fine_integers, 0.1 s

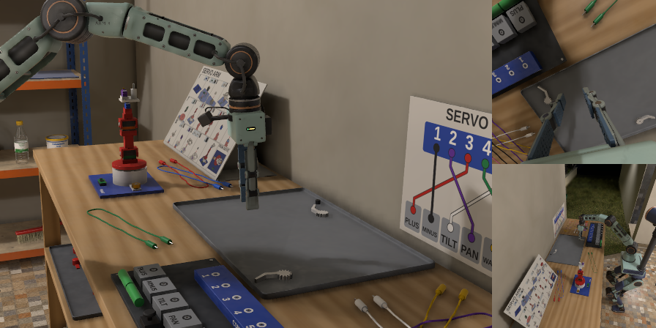R 612 -255 143, 6 -1 -100, 19 98 0, 43. Base. Camera 91 -1402 540, 39 88 -25, 91 -40 1
61176,-25516,14257,3007,30639,-58,4279,0,0,0

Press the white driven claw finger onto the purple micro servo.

62415,-31029,11406,6861,29487,-417,4280,0,-7,0
